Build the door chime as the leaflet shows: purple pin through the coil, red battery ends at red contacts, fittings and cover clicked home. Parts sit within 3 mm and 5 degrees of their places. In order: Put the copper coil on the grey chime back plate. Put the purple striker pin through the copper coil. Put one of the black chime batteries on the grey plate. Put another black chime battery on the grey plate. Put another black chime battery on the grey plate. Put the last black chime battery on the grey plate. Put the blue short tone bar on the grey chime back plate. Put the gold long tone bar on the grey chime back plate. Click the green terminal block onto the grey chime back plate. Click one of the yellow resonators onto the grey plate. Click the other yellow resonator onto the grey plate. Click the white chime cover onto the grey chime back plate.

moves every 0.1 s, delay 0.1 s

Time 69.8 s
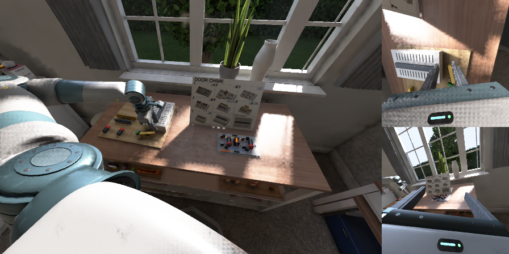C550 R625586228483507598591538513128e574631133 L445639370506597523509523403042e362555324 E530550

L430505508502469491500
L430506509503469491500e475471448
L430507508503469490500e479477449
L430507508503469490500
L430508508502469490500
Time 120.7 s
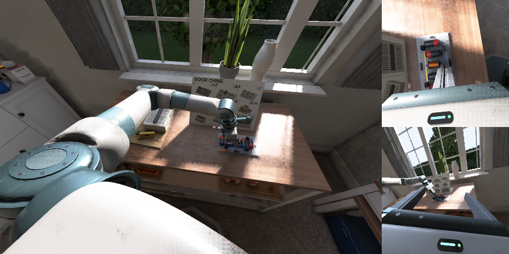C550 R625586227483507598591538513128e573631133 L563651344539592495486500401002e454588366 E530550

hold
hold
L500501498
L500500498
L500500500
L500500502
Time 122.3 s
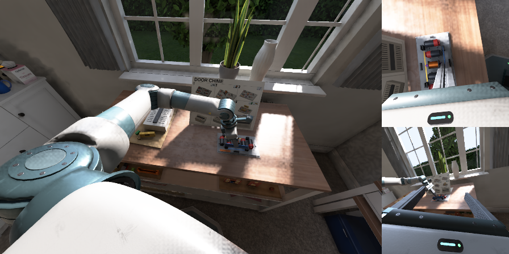C550 R625586227483507598591538513128e573631133 L563652344539592494486500401002e454587366 E530550

hold
hold
L500500501
L500499502
L501499499
L501500497
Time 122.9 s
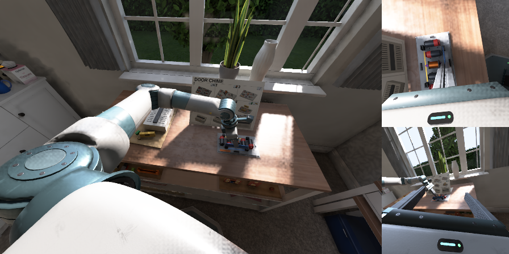C550 R625586228483507598591538513128e573631133 L563652344539592494486500401002e454587366 E530550

L501500498
L500500501
L499500500
L498500498
L497500500
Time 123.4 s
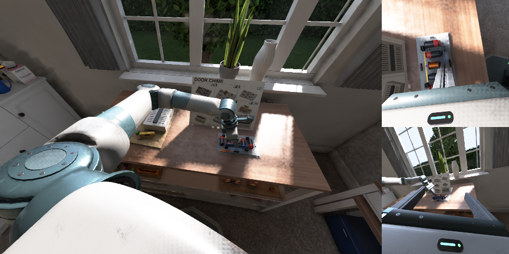C550 R625586227483507598591538513128e573631133 L564652344539592494486500401002e454587366 E530550

L497500502
L497500501
L497500498
L498501498
L500502499
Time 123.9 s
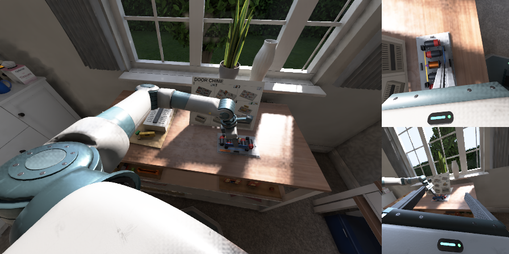C550 R625586227483507598591538513128e573631133 L563652344540592495486500401002e454587366 E530550

hold
hold
hold
L500501498
L500500497
L499499500
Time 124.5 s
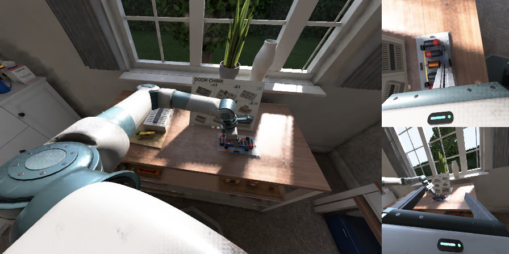C550 R625586228483507598591538513128e573631133 L563652344539592495486500401002e454587366 E530550

L498499502
L498500500
L499500498
L500500499
L501500501
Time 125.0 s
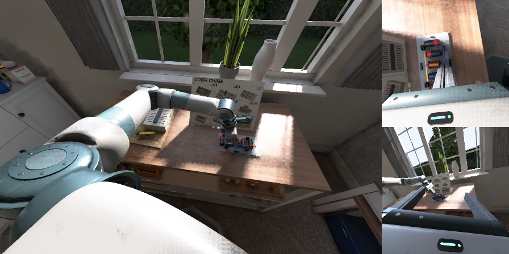C550 R625586227483507598591538513128e573631133 L563652344539592495486500401002e454587366 E530550

L501500500
L502500497
L502500498
L502500501
L500501501
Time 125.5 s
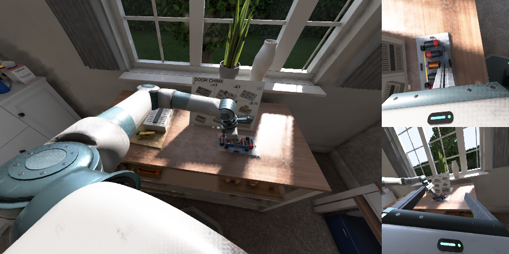C550 R625586227483507598591538513128e573631133 L564652344539592494486500401002e455587366 E530550

L498502500
hold
hold
L497499499
L497496499
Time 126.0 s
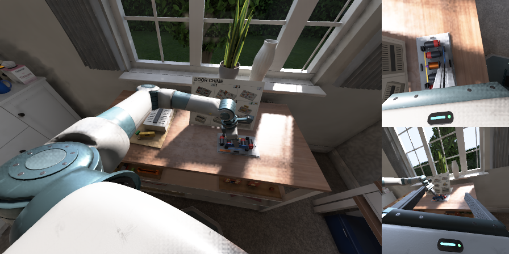C550 R625586227483507598591538513128e573631133 L564652344539592495486500401002e454587366 E530550

L498492500
L499490500
L499491500
L499495499
hold
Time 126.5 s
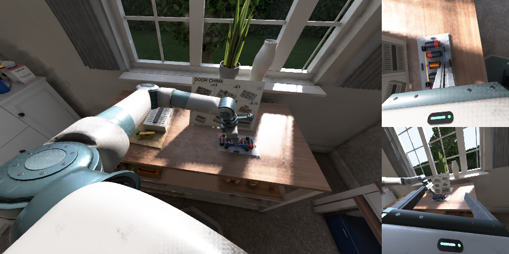C550 R625586227483507598591538513128e573631133 L563649344540592494486500401002e454586366 E530550

hold
L499502500
L498505500
L498506500
L498505499
L499504499
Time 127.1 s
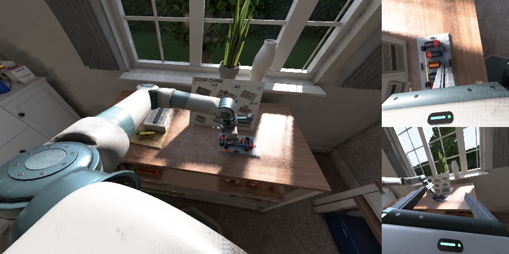C550 R625586227483507598591538513128e573631133 L563651344540592494486500401002e454587366 E530550

L499503499
L499502500
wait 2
L499500499
L499500498
L498500500
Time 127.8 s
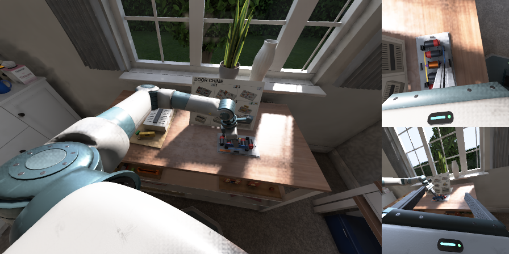C550 R625586227483507598591538513128e573631133 L563652344539592495486500401002e454588366 E530550

L498500502
L498500500
L498500498
L499500499
L500500501
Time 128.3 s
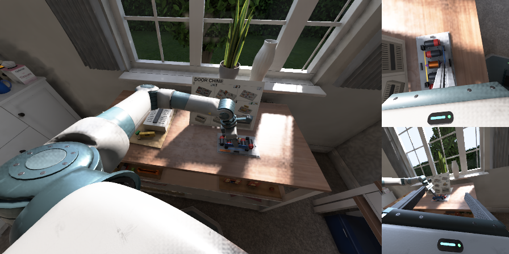C550 R625586227483507598591538513128e573631133 L563652344539592495486500401002e453588366 E530550

L501500500
L501500498
L501500499
L501500501
L500501501
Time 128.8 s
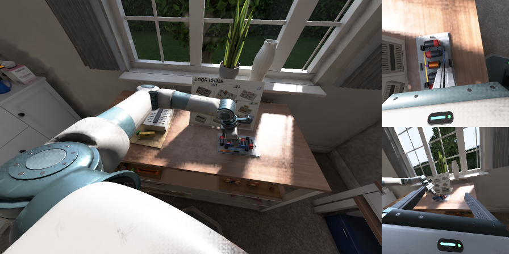C550 R625586227483507598591538513128e573631133 L563652344539592495486500401002e454588366 E530550

L499502500
L498502499
hold
hold
L498501501
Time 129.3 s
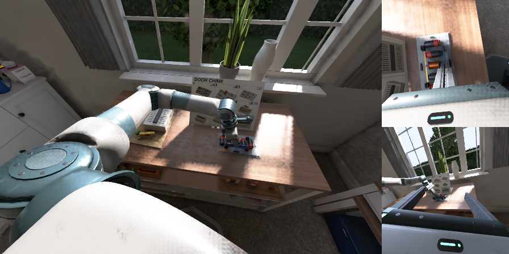C550 R625586227483507598591538513128e573631133 L564652344539592495486500401002e454588366 E530550

L498500501
L499500499
L499500497
L500500499
L499500501
L499500500
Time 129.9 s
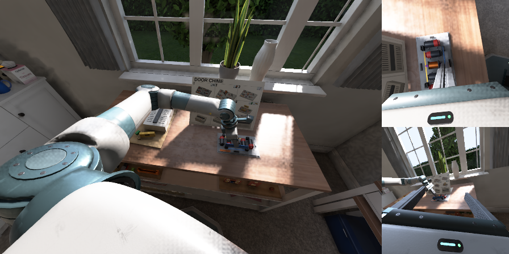C550 R625586227483507598591538513128e573631133 L564652344539592494486500401002e454588366 E530550

L498500498
L498500500
L497500502
L497500501
L497500499
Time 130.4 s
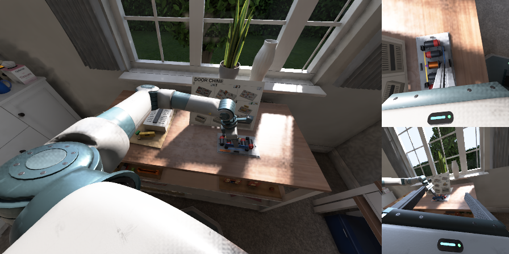C550 R625586227483507598591538513128e573631133 L563652344539592494486500401002e453588366 E530550

L499501498
L500502499
hold
hold
hold
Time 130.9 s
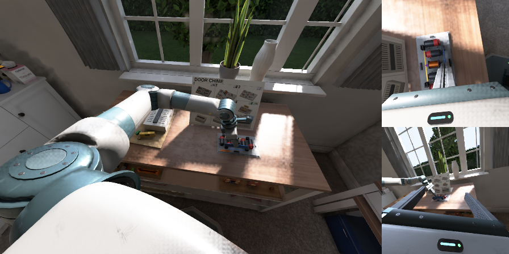C550 R625586228483507598591538513128e573631133 L563652344539592495486500401002e454588366 E530550

L500501498
L500500498
L500500499
L500500502
L501500501
L502500500
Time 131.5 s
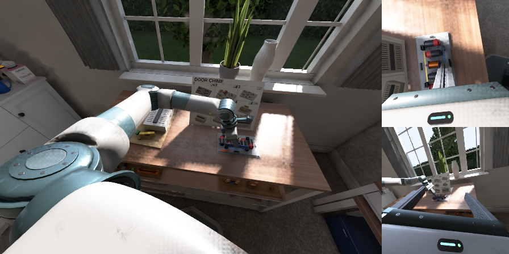C550 R625586227483507598591538513128e573631133 L563652344539592494486500401002e454588366 E530550

L501500498
L498500498e499497501
L496500499e496498501
L495500500
L497500501
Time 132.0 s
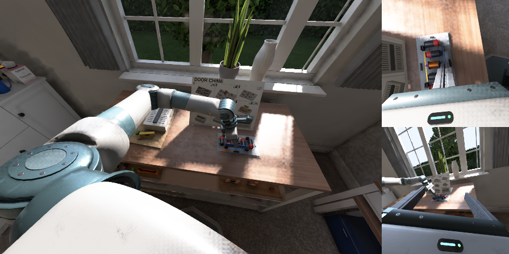C550 R625586227483507598591538513128e573631133 L563651344539592495486500401002e453587366 E530550

L500501501
hold
L501502500
hold
L500502499
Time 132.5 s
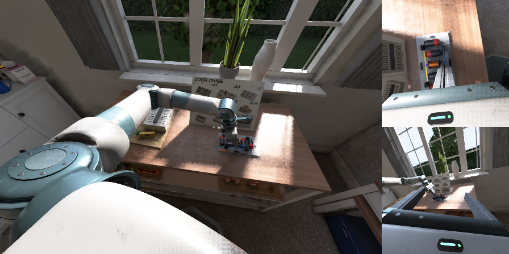C550 R625586228483507598591538513128e573631133 L563652344539592495486500401002e454587366 E530550

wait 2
L500500501
hold
L501499499
L501500497
L501500499
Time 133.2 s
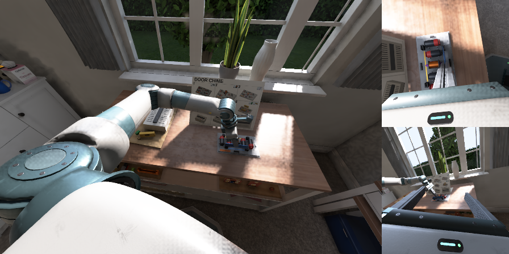C550 R625586227483507598591538513128e573631133 L563651344539592495486500401002e454587366 E530550

L500500501
L499500500
L498500498
L497500499
L497500502
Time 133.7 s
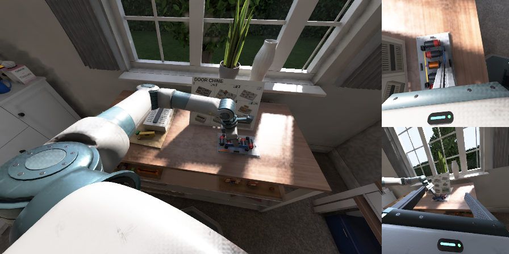C550 R625586227483507598591538513128e573631133 L563651344540592495486500401002e454587366 E530550

L497500501
L497500498
L498501498
L500502499
hold
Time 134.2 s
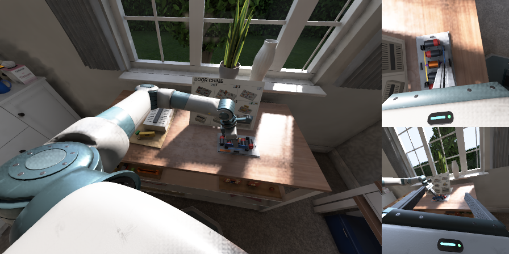C550 R625586227483507598591538513128e573631133 L563652344539592495486500401002e454587366 E530550

hold
hold
L500501498
L500500497
L499499500
L498499502
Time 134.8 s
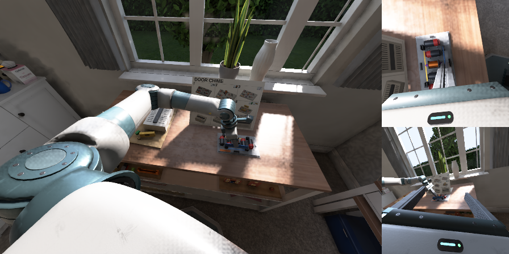C550 R625586227483507598591538513128e573631133 L563651344539592495486500401002e454587366 E530550

L498500500
L499500498
L500500499
L501500501
L501500500
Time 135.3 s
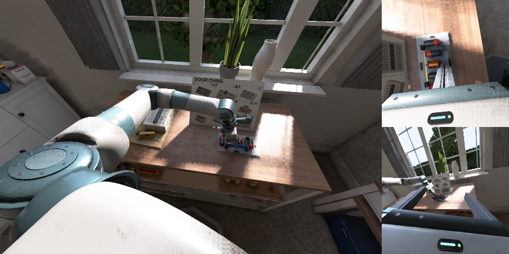C550 R625586227483507598591538513128e573631133 L563652344539592494486500401002e454587366 E530550

L501500497
L502500498
L502500501
L500501501
L498502500
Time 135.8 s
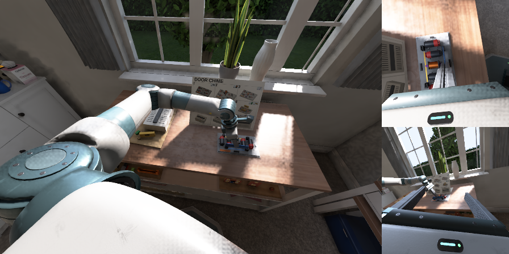C550 R625586227483507598591538513128e573631133 L564652344539592494486500401002e454587366 E530550

hold
hold
L498498499
L498495499
L500493499
L502492499
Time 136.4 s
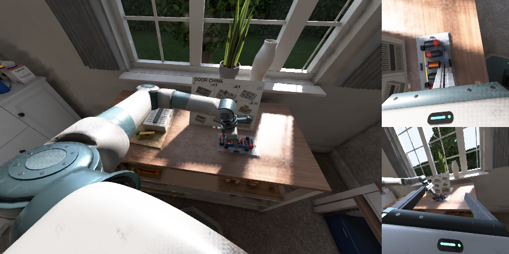C550 R625586227483507598591538513128e573631133 L563651344540592494486500401002e454587366 E530550

L504495499
L504497499
hold
hold
hold
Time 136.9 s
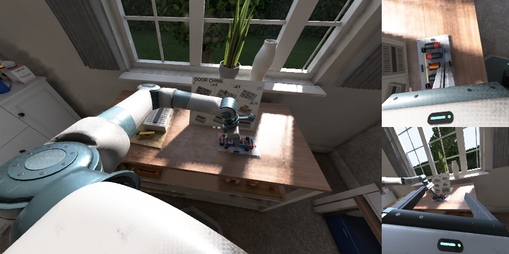C550 R625586227483507598591538513128e573631133 L565650344540592494486500401002e455587366 E530550

L499501500
L499503500
L499504500
L499503500
L499503500
L499503499
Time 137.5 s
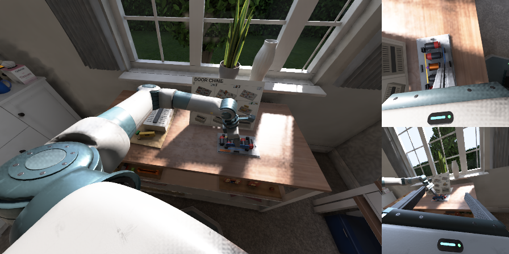C550 R625586227483507598591538513128e573631133 L565651344540592494486500401002e455588366 E530550

L499502499
hold
hold
hold
L499502500
L499505500
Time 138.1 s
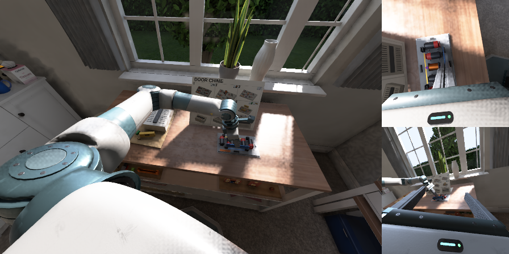C550 R625586227483507598591538513128e573631133 L565653344540592494486500401002e455588366 E530550

L499507500
L499507500
hold
L498502499
hold
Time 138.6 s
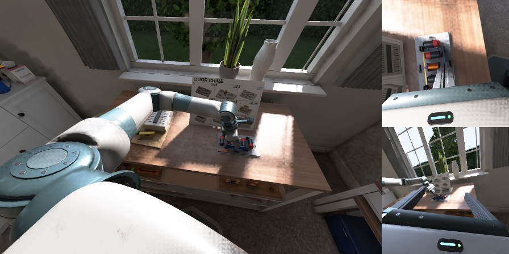C550 R625586227483507598591538513128e573631133 L565655344540592494486500401002e455590365 E530550

hold
hold
L499500500500500500515
L499500500500500500507
hold
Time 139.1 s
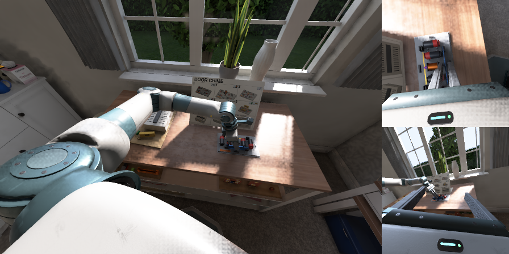C550 R625586227483507598591538513128e573631133 L565655344540592494486500401017e455590365 E530550

hold
L499498499
L499492499
L498483500500499500500
L491473503498496501500e495482506
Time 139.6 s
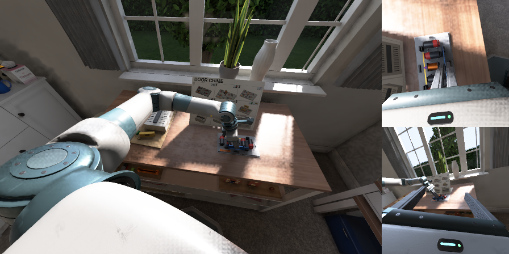C550 R625586227483507598591538513128e573631133 L565652344540592495487500401008e455589365 E530550

L481467506497491503500
L463470513494484506500
L447479517492477508500
L436487522491471510500
L433490522491469510514
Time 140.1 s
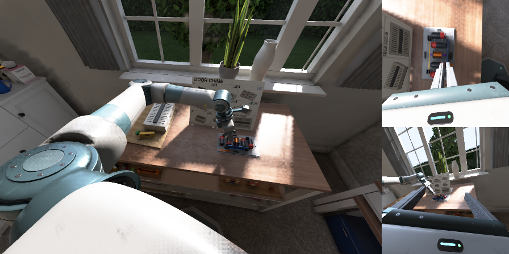C550 R625586227483507598591538513128e573631133 L547643350532595496516491402008e444581367 E530550

L433491523492468510500
L432491523492468510500e452485495
L432491523493467511500e453481495
L432491523494467511500
L432493523495467510500
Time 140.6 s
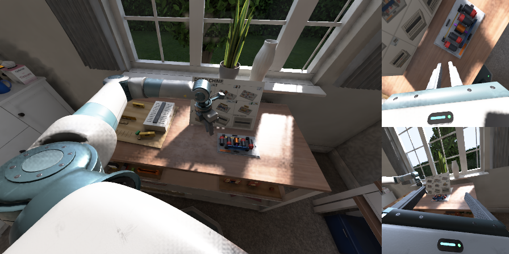C550 R625586227483507598591538513128e573631133 L522639359521598498557487419022e423575366 E530550

L432494523496467510500
L431496523497467510500
L431497523497466510500
L431499522498466510500
L432500523499466509500
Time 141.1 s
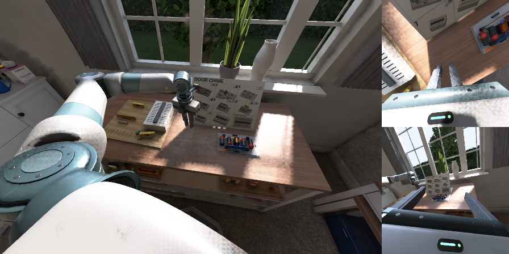C550 R625586227483507598591538513128e573631133 L493638369508600500590493456022e404570359 E530550

L432502523501467509500e463488481
L432502523502467509500e464488480
L432503523503466509500e467489480
L432504522503466509500e470492480
L432505522504466509500e471491480
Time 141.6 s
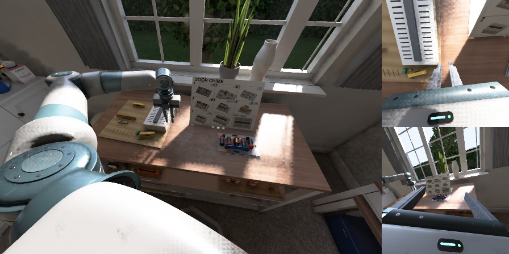C550 R625586228483507598591538513128e573631133 L462640380493600503599507509022e389566351 E530550

L432505523505467509500
L432506523506467508500
L432507523507467508500
L432507522508467508500
L433507522509467508500
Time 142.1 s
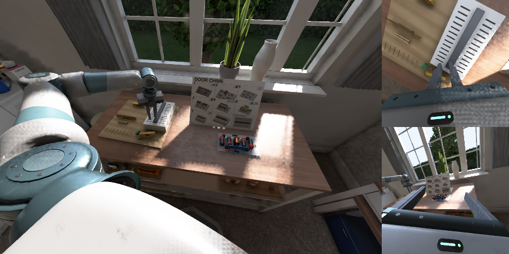C550 R625586228483507598591538513128e574631133 L434643390480598505582514556022e378563342 E530550

L433508522510468508500
L433508523510468507500
L433509523511468507500
L434508522512469507500
L438508520512471507500
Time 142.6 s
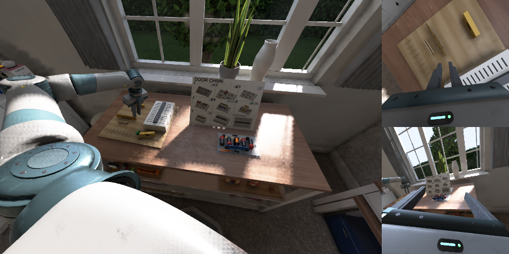C550 R625586228483507598591538513128e574631133 L408647399469595506550511586022e372562336 E530550

L444507518512474506500
L455506515510479505500
L466504511508484504500
L479502506505491503500
L490500502
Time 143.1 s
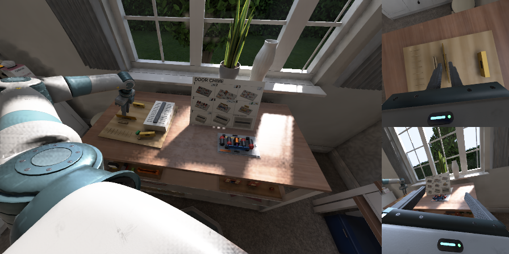C550 R625586228483507598591538513128e574631133 L390649406460591508522501598022e370562334 E530550

hold
hold
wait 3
L501498499
L502498499
hold
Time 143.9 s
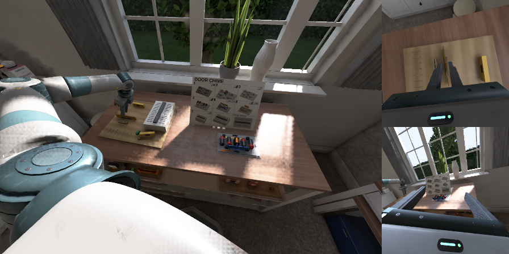C550 R625586228483507598591538513128e574631133 L389649406459591508521501598022e370562334 E530550

hold
hold
L500504499
L499509499
L499514499
L500515499
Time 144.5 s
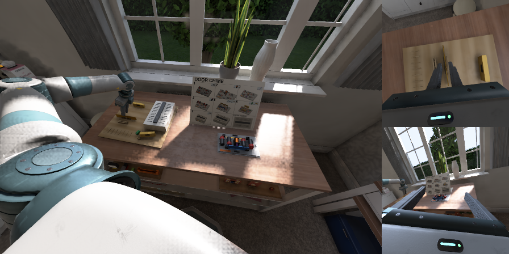C550 R625586228483507598591538513128e574631133 L389652406459591508521501598022e371563335 E530550

L500513498
L501510498
L500506499
hold
L500500499
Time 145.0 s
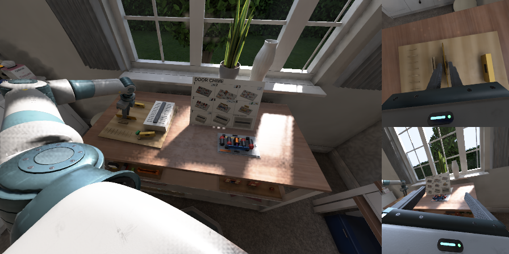C550 R625586228483507598591538513128e574631133 L389656406459591508521501598022e372564335 E530550

L500499499501500500478
hold
L500498499
hold
hold
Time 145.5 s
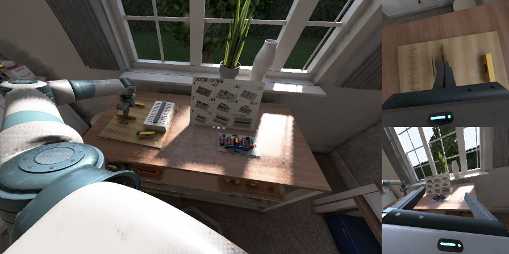C550 R625586228483507598591538513128e574631133 L390657406460591509521500598002e371564335 E530550

hold
L500493499
L500487499
L500478499
L500472498
L501472499
L500476499
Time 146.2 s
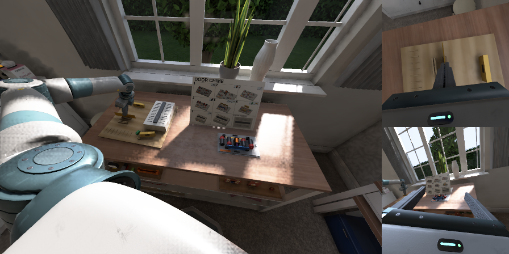C550 R625586228483507598591538513128e574631133 L390649406460591509521500598002e370562334 E530550

L500485499
hold
hold
hold
L502490499
